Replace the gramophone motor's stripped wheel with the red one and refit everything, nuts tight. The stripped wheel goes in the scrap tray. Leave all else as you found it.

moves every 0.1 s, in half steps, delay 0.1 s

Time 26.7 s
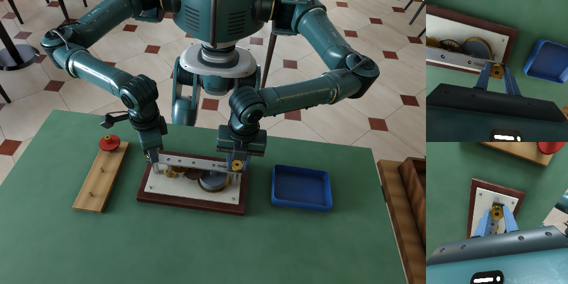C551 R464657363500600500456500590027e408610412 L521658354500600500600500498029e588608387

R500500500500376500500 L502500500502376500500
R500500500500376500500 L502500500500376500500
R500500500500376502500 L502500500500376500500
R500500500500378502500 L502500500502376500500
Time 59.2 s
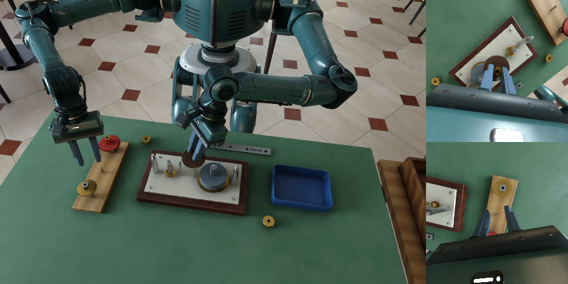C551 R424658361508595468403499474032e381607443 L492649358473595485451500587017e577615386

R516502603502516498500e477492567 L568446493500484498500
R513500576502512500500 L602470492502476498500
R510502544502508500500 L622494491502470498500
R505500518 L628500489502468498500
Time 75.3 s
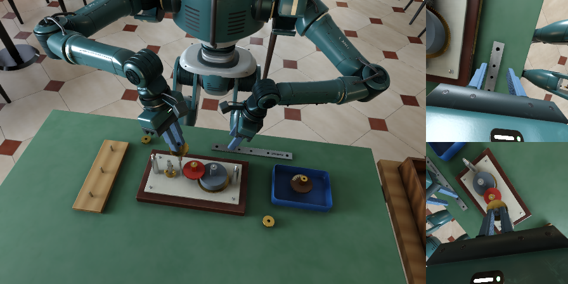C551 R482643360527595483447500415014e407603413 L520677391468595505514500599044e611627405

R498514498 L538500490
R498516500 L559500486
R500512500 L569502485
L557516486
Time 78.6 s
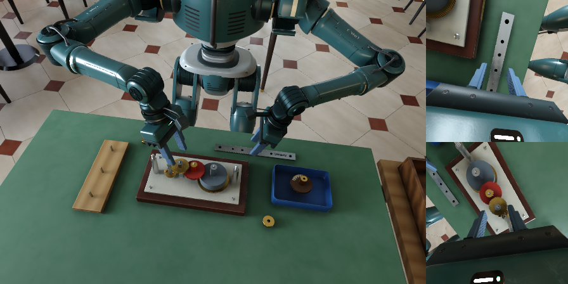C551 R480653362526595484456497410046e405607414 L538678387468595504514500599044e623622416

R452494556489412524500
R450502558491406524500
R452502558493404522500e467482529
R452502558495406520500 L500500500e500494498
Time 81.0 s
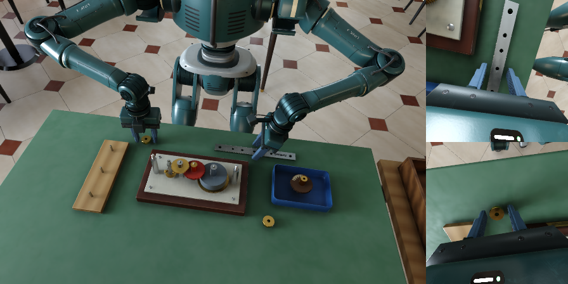C551 R451683396501600501600499496046e388615434 L540684386468595505514500599044e624623417

hold
L500500500500500500460
L500500500500500500460
L500500500500500500460
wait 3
L500500500500500500461
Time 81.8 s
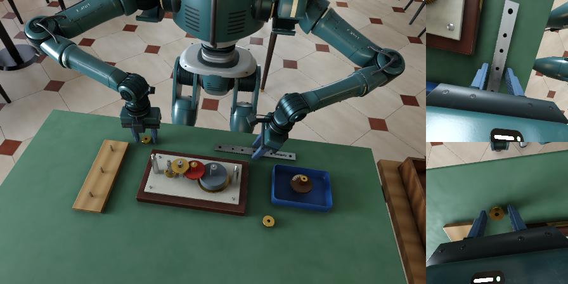C551 R451683397501600501600499496046e388615434 L540684386468595504514500599034e624623417

hold
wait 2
L500496500
L500476500
L498448498
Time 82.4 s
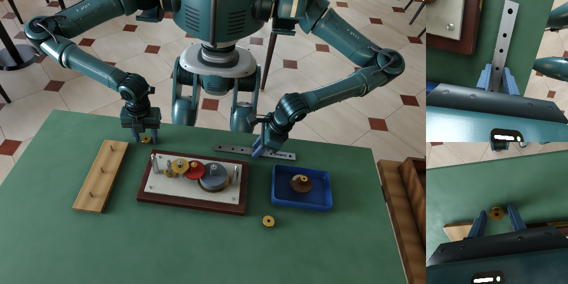C551 R451683397501600501600499496046e388615434 L540684386468595505514500599025e624623417

L492412494
L480388489
L461382478
L441392464500502500500
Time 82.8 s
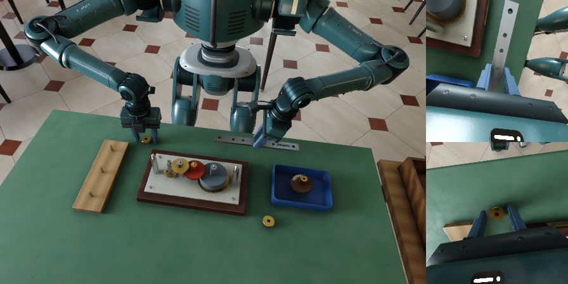C551 R451683397501600501600499496046e388615434 L538668385468595504514500599025e623619414

L416416449e417480417
L397446440e397486416
L387472435e391492426
L385488433
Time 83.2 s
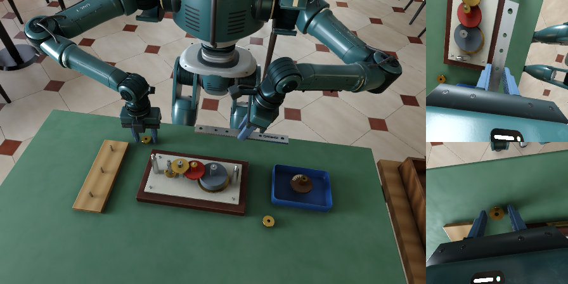C551 R451683397501600500600500496046e388615434 L521650375469595505514499599025e607615398

L387498433
L393502438
L424516457
L459526476
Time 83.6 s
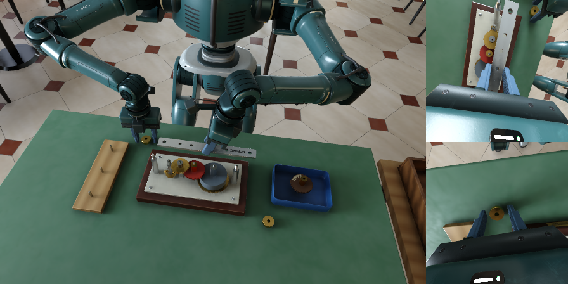C551 R451683397501600501600500496046e388615434 L498649361469595505515499599025e582613387

L486522489
hold
hold
hold
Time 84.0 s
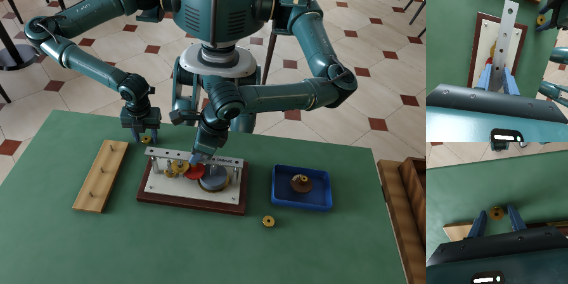C551 R451683397501600501600499496046e388615434 L493653358469595504514500599025e577615386

L502508498500498500500
L504516498
L504516498
L502510500
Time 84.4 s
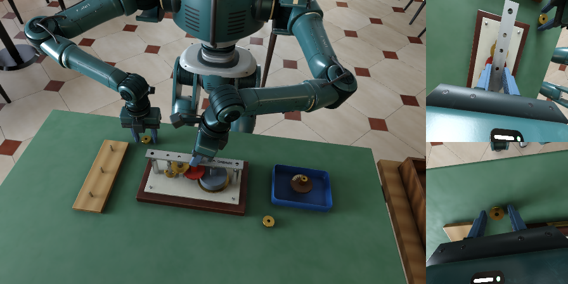C551 R451683397501600501600499496046e388615434 L493656358469595504513500599025e577616386

R500500500 L500506500
hold
hold
hold
L500506502
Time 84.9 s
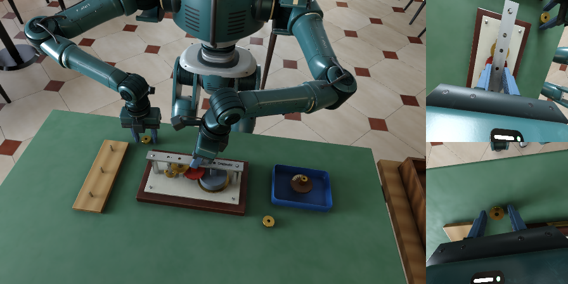C551 R451683396501600501600499496046e388615434 L493657358469595504514500599025e578616386

L500512500
L500516500
L500514500
L500510500
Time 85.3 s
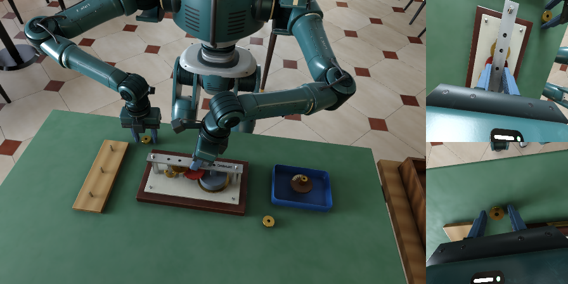C551 R451683396501600501600499496046e388615434 L493660358469595504514500599025e578618386

hold
hold
L500506500500500500520
hold
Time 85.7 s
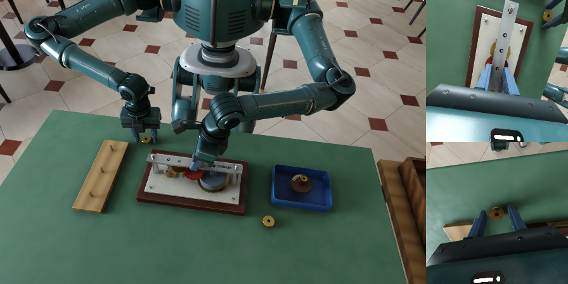C551 R451683397501600500600499496046e388615434 L493660358468595504514500599025e578618386

hold
hold
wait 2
L500496500
L502476500500498500500
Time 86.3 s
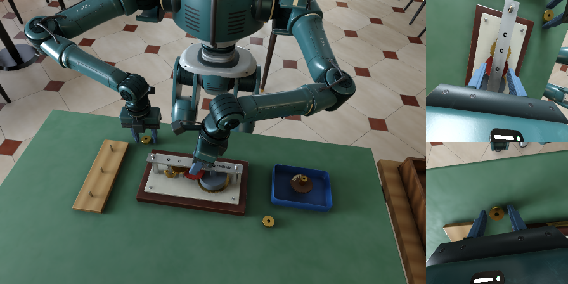C551 R451683397501600501600499496046e388615434 L493661358468595504514500599045e578618387

L506456498502492498500
L527448483510468494500
L551454468517442487500
L568472457521420485500
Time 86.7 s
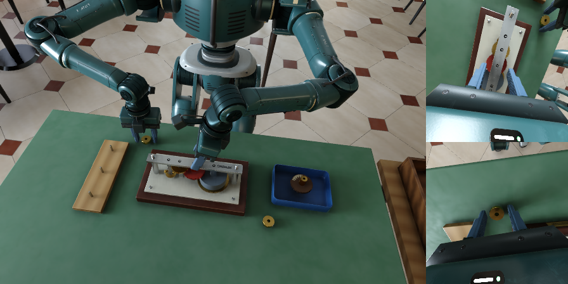C551 R451683397501600500600499496046e388615434 L495654356470595504504497600045e578615386

L574490455521412483500
L578502453519408483500
L578502451517408481500
L576502453515408483500
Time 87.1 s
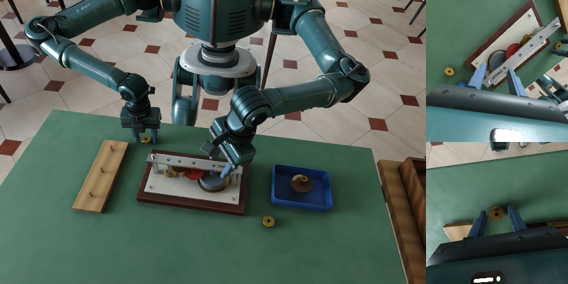C551 R451683397501600501600499496046e388615434 L511650347479598502444486582045e584610386

L578500451513406483500
L578504453509406484500
L578510453507406484500
L574532453505408486500
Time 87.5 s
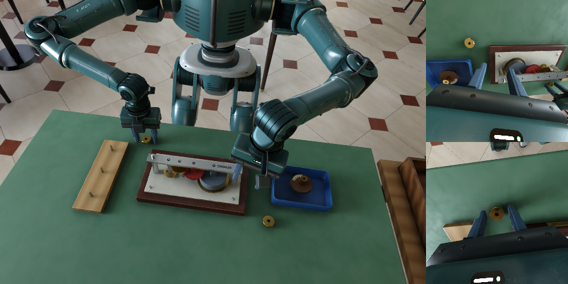C551 R451683397501600500600499496046e388615434 L527650337489599501404489527045e587608387

L568558457503414486500
L551586468502436490500
L531598479500458492500
L514586489498480496500
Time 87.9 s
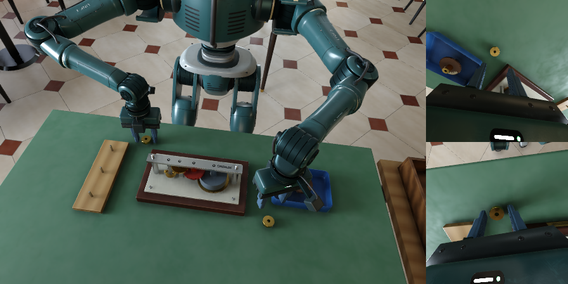C551 R451683397501600500600499496046e388615434 L542661329498600501405498468045e588611388

L504560496
L502530500
L500510500500500500500
hold
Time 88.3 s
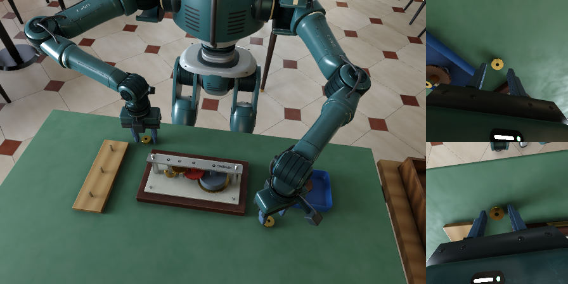C551 R451683397501600501600499496046e388615434 L544675327500600500409500459045e587617388

hold
L498520502
L498540500
L498546500
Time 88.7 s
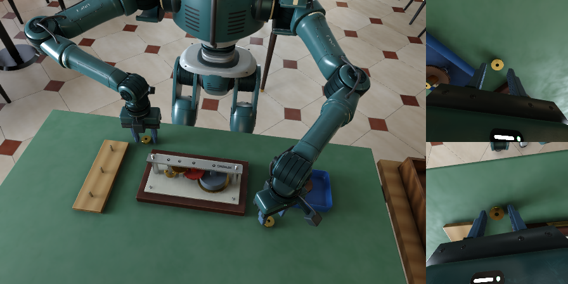C551 R451683397501600500600499496046e388615434 L543676327500600500409500459045e586617388

L498534500
L498520502
hold
hold
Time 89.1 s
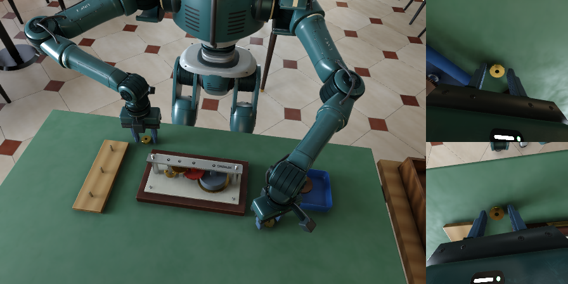C551 R451683397501600501600499496046e388615434 L543684328500600500409500459045e585620389

L500500500
R500500500500500500460 L500500500500500500460
R500500500500500500460 L500500500500500500460
R500500500500500500460 L500500500500500500460
R500500500500500500464 L500500500500500500467
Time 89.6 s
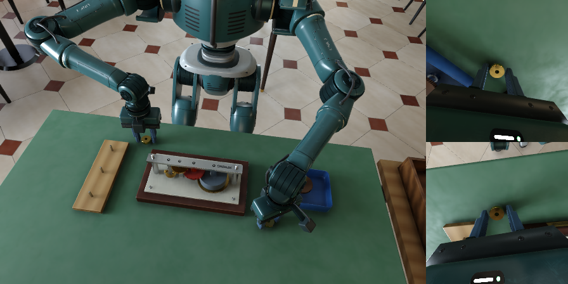C551 R451683397501600501600499496036e388615434 L543684328500600500409500459033e585621389

hold
hold
R500496500 L500496500
R500478500 L500476500
R500452498 L500448500
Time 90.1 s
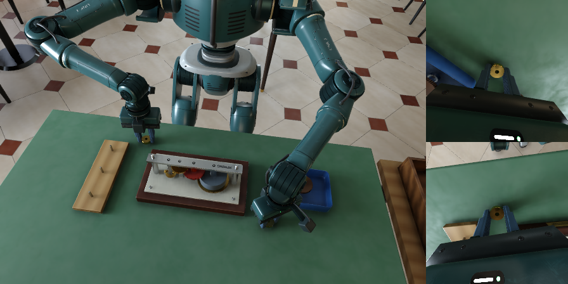C551 R451683397501600501600499496029e388615434 L543684328500600500409500459027e585620389

R502420494500498500500 L496412504500494500500
R503394486500494502500e500448488 L490386512500484500500
R511382470500488502500 L477376529500466500500
R518388451500482500500 L464388548502446500500
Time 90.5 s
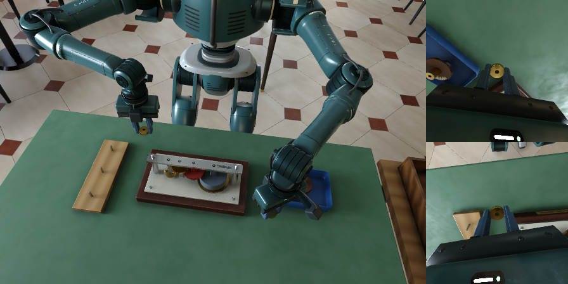C551 R452667395500600500600500498029e387608433 L542668329500600499411500454027e588614388

R529420423500470500500 L449424564502426500500
R538448398500462500500 L437458577502408500500
R541478388500458502500 L433486583502404500500
R540494392498458502500 L437500579502408500500
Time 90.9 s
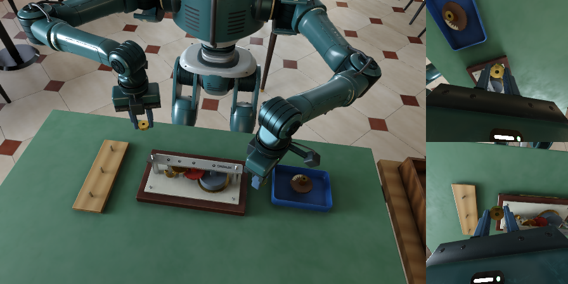C551 R457649380501600501598499518029e396600422 L532650341500600499445499417027e589609388

R529514421498468500500 L452514560502430500500
R516522453498482500500 L469522535502458500500
R507520480498492500500 L487518517502480500500
hold
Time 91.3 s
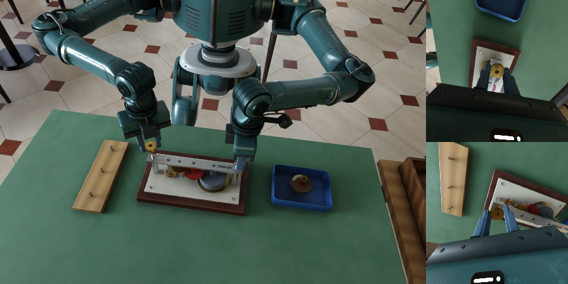C551 R464650364500600501592500540029e407601412 L522652353500600500492500400027e586612387

hold
R498500500
R498502500
R498508498 L498508500
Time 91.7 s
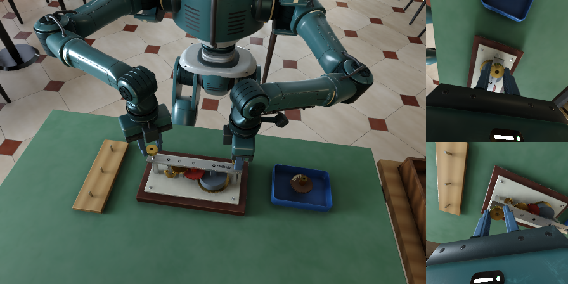C551 R464651363500600500591500541029e408601412 L521653354500600500495500400027e586613387

R498516498 L496516500
R500518500 L496518500
R500516500 L498514500
R500514500 L500512500
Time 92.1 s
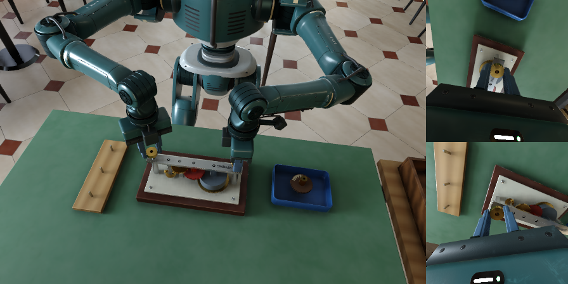C551 R464653362500600500591500541029e408602412 L521655354500600500495500400027e586614388

R500518500 L500512498
R500520500 L500508498
hold
hold
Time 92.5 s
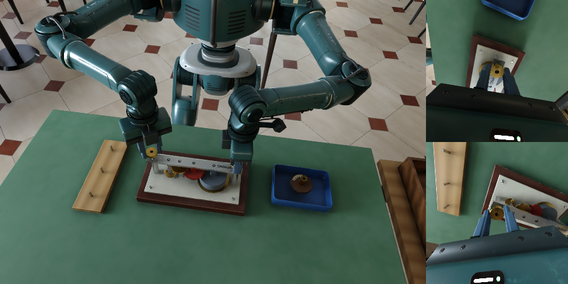C551 R464654362500600500591500541029e408602412 L521657354500600500495500400027e586615388

R500512502
R500504502
R500496502
R500490502
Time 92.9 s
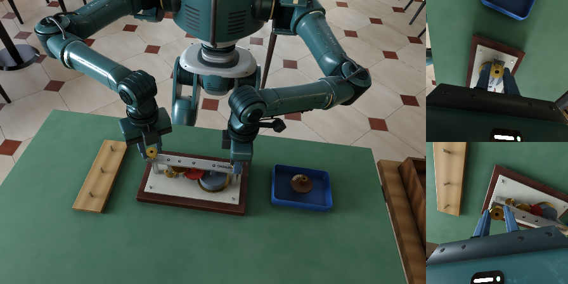C551 R464654362500600500591500541029e408602412 L521657354500600500495500400027e586615388

R500488500
hold
hold
R500500498
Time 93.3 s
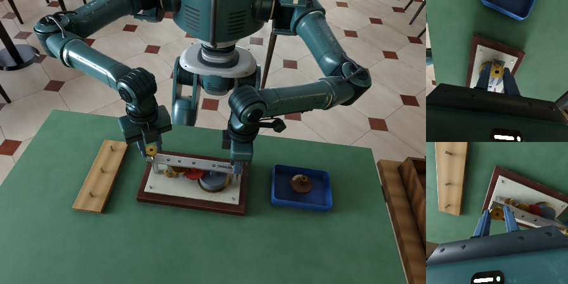C551 R464652363500600500591500541029e408602412 L521657354500600500495500400027e586615388

hold
R502506498
R502512498
R502516498
R500514498
R500514500
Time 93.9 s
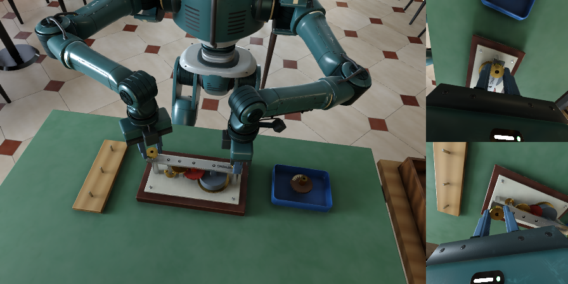C551 R464654362500600500591500541029e408602412 L521657354500600500495500400027e586615388

R500518500
R500520500
hold
hold
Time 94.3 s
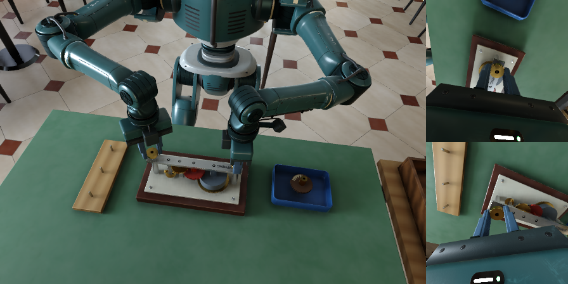C551 R464654362500600500591500541029e408602412 L521657354500600500495500400027e586615388

hold
R500498498
R500488498
R500480498
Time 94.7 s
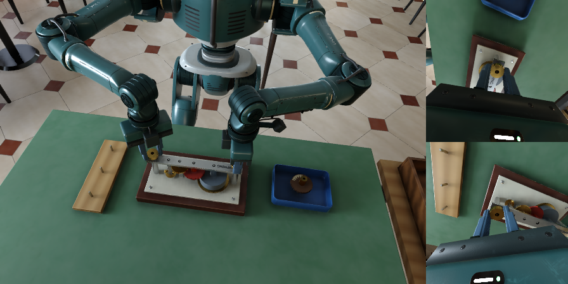C551 R464656363500600500591500541029e408603412 L521657354500600500495500400027e586615388

R500482498
R500488498
hold
R500500500
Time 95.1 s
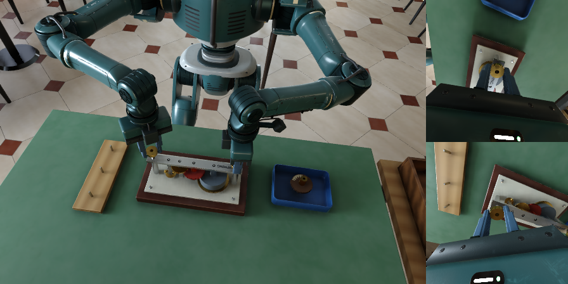C551 R464652362500600500591500541029e408602412 L521657354500600500495500400027e586615388

hold
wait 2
R498506502
R496512504
R496514502
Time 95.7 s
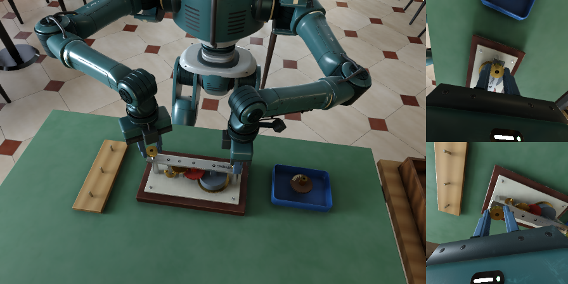C551 R464653363500600500591500541029e408602412 L521657354500600500495500400027e586615388

R498512500
R500514500
R500518500
hold
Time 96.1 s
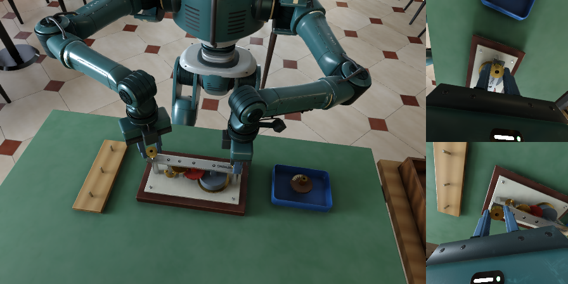C551 R463654363500600500591500541029e407602412 L521657354500600500495500400027e586615388

hold
R500510500
R500502500
R500494500
R500488500
hold
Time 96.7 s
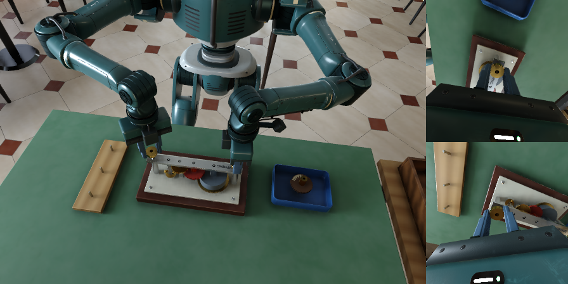C551 R463654363500600500591500541029e408602412 L521657354500600500495500400027e586615388

hold
hold
R502504498
R504510498
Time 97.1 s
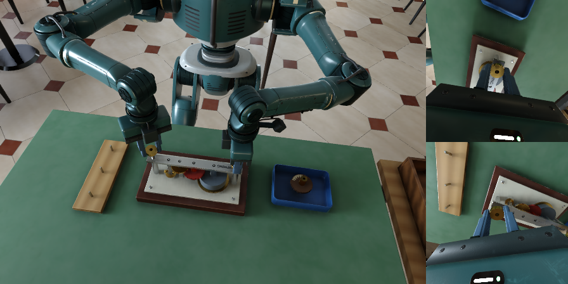C551 R463652363500600500591500541029e408602412 L521657354500600500495500400027e586615388

R502514498
R500514500
R500512500
R500510500
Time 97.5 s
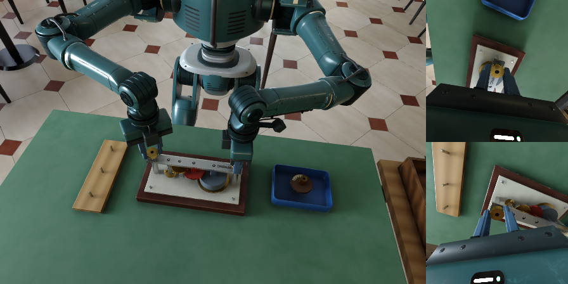C551 R464655363500600500591500541029e408603412 L521657354500600500495500400027e586615388

hold
R500502500
hold
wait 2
R500500500500508500500 L500502500500508500500
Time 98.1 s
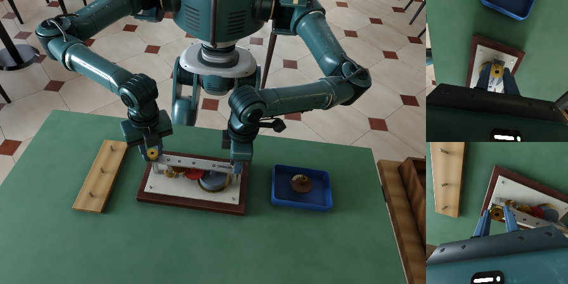C551 R464656363500600500591500541029e408603412 L521657354500600500495500400027e586615388

R500500500500550500500e500496500 L500502500500550500500
R502502498500594500500 L500502500500596500500
R502502498498616500500 L500502500500618500500
R502502498498622500500 L500502500500622500500
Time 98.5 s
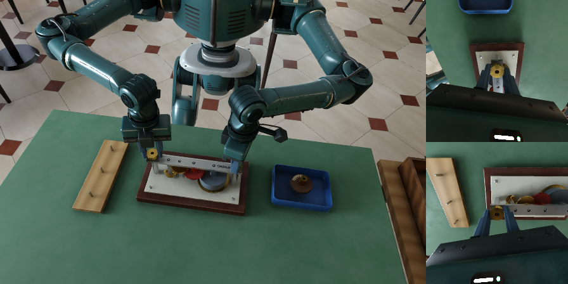C551 R464656363500600500600500497029e408603412 L521657354500600500451500413027e586613388

R500502498498624500500 L500504500500624500500
R500502498500622500500 L500504500500622500500
R500502498500622500500e500498500 L500504498500622500500
R500502498498624500500 L500504498500624500500
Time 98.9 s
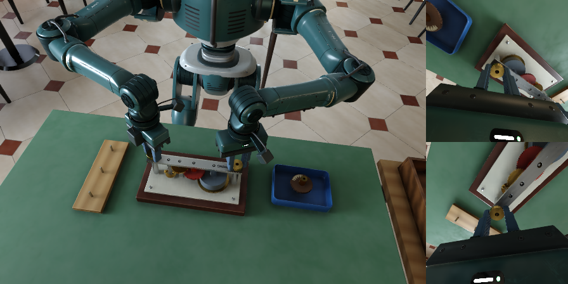C551 R464656363500600500560500420029e408604412 L521657354500600500401500483027e587612388

R500502498498622500500 L500504498500622500500
R500502498498624500500 L500504498500624500500
R498502498498624500500 L500504498500624502500
R498502498498624500500 L500504498500622502500
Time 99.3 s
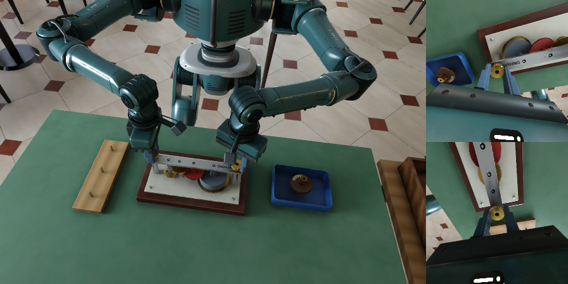C551 R464656362500600500476500403029e408604412 L521657354500600500425500566027e587610387

R498502498498624500500 L500504498500624502500
R498502498498624502500e502496498 L500504498500624502500
R498502498500624502500 L498504498500624502500
R498502500500622502500 L498504498500622502500
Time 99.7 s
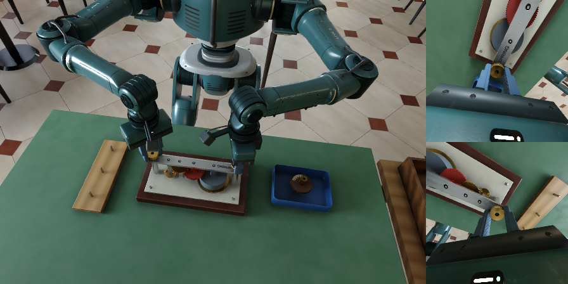C551 R464656362500600500409501458029e408605412 L521657354500600500505500600027e587609387

R498502500498622502500 L498504498500622502500
R498502500500622502500 L498504498500622502500
R498502500500624500500 L498504498500624502500
R498502500500624500500 L498504500500624502500
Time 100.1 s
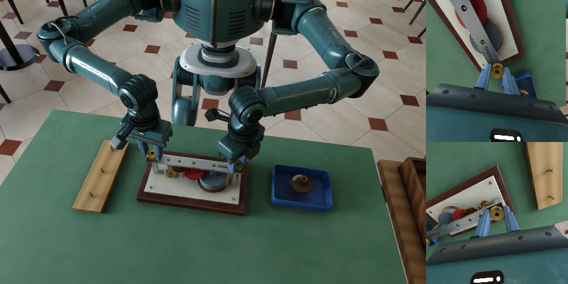C551 R464656362500600500410500544029e408605412 L521657354500600500580500559027e587608387

R500502500500624502500 L498504500500624502500
R500502500500624500500 L498504500500624502500
R500502500500622500500e500500500 L498504500500622502500
R500502500500614500500 L498504500500616502500
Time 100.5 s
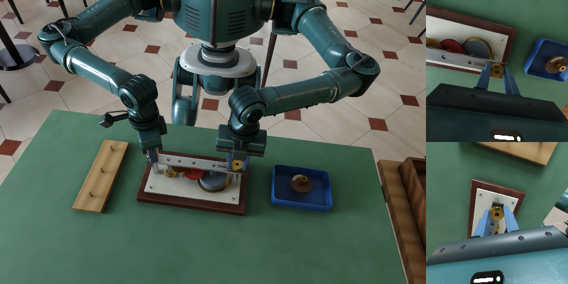C551 R464656362500600500478500598029e408606412 L521657354500600500597500475027e587607387

R500502500500574500500 L498504500500574502500
R500500500500530500500 L498504500500530500500
hold
hold
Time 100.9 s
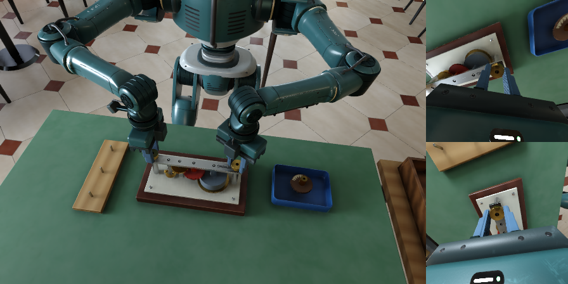C551 R464656363500600500523500597029e408606412 L521658354501600500576499435027e587606387

R500502500500450500510 L498504500500450500512
R500502500500400500500 L498504500502400500500
R500500500500378500500 L500500500500378502500
R500498500500376500500 L500498500500376500500
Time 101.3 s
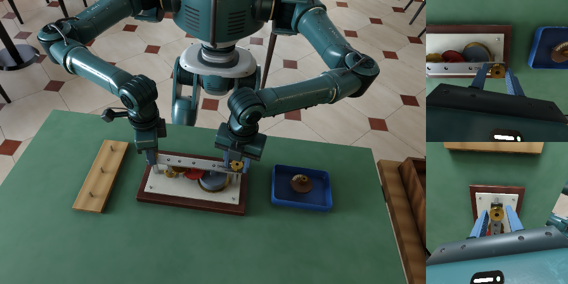C551 R464656363500600500477500597039e408606412 L520658354500600501597500475039e587607387

R500500500500378500500 L500500500500376500500
R500500500500378500500 L500500500500376500500
R500500500500378500500 L500500500500378500500
R500500500500378500500 L500500500500378500500
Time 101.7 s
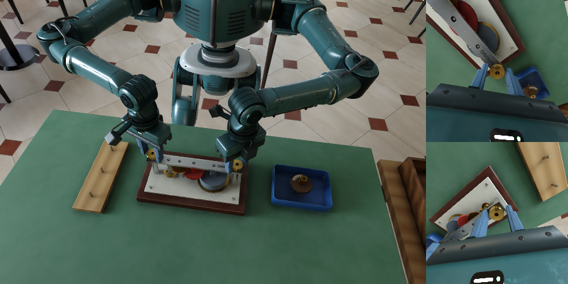C551 R464656363500600500410500543039e408606412 L521658354500600500580500561039e587608387

R500500500500378500500 L500500500500378500500
R500500498500378500500 L500500500500378500500
R500500498500378500500 L500498500500378500500
R500500500500376500500 L500500500500376500500e500500500
